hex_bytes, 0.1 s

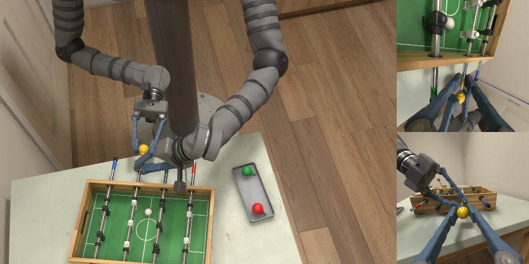R -214 1081 581, -10 0 -100, -99 -11 10, 26. L -214 1077 523, -74 67 8, -66 -74 6, 9. Camera 1143, -5 86 50, 100 5 0

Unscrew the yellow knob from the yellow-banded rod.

7FB7FE7F5801800526FEF800800800800800800FFF
